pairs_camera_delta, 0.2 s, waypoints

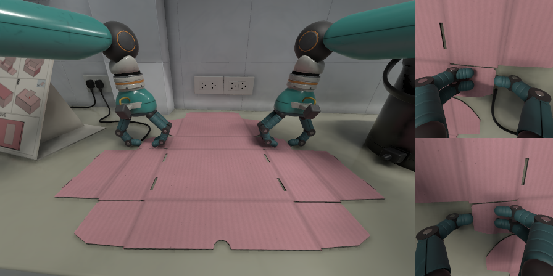R 195 20 420, -8 89 46, -100 -7 -3, 33, tips 0 -26 128, 12 24 130, -12 25 130. L -157 21 419, 8 89 45, -100 7 3, 31, tips 0 25 128, 12 -23 129, -12 -23 129. Base. Head 0 27. Camera 211, 0 -89 -46

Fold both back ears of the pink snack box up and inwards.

R: position x=+1 y=+2 z=+0 rotation rx=-0.1 ry=-0.3 rz=+0.0 grip=-10 thumb thumb_x=+0 thumb_y=+0 thumb_z=+1 index index_x=+0 index_y=-3 index_z=+1 middle middle_x=+0 middle_y=-4 middle_z=+1 | L: position x=+0 y=+1 z=+0 rotation rx=+0.0 ry=+0.3 rz=-0.1 grip=-1 thumb thumb_x=+0 thumb_y=+1 thumb_z=+2 index index_x=+0 index_y=+2 index_z=+1 middle middle_x=+0 middle_y=+2 middle_z=+1 | base forward=+0 left=+0 turn_left=+0.0
